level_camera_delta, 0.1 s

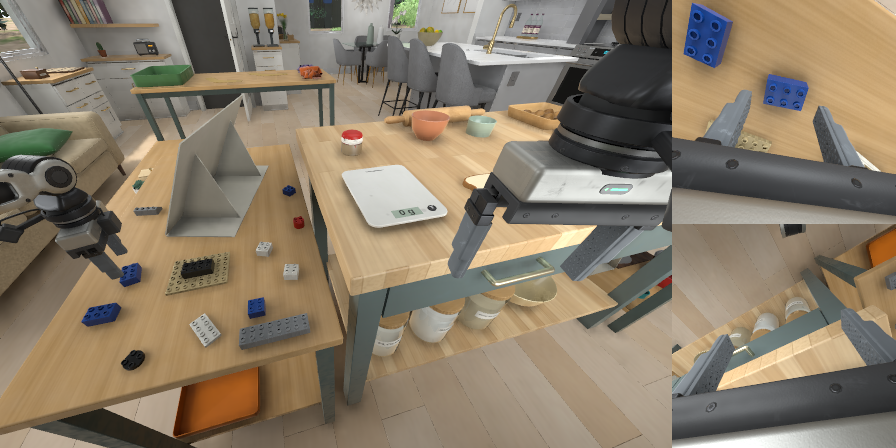R 187 193 161, 0 100 0, -100 0 3, 110. L -475 402 346, 0 100 0, -47 0 88, 64. Base. Camera 462, 0 65 76, 100 0 0

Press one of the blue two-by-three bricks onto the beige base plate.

R500500500 L500515502500500500500 B500500500
